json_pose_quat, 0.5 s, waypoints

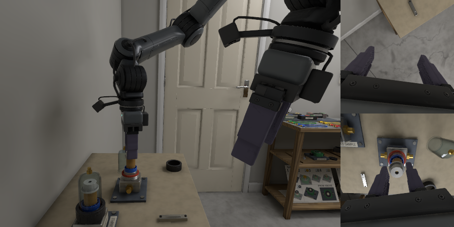R 412 -174 122, 0 0 -100, 22 -98 0, 38. L 202 116 253, 19 -17 -97, -67 -74 0, 94. Base. Camera 353 384 344, -9 -98 -19, -100 8 4
{"right": {"position": [0.412, -0.174, 0.122], "rotation": [0.001, 0.994, 0.111, 0.002], "gripper": 0.038}, "left": {"position": [0.202, 0.116, 0.253], "rotation": [0.044, 0.925, -0.359, 0.119], "gripper": 0.094}, "base": [0.000, 0.000, 0.000]}

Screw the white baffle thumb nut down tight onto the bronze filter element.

{"right": {"position": [0.413, -0.174, 0.122], "rotation": [0.001, 0.994, 0.109, 0.002], "gripper": 0.018}, "left": {"position": [0.202, 0.116, 0.252], "rotation": [0.044, 0.924, -0.360, 0.119]}}
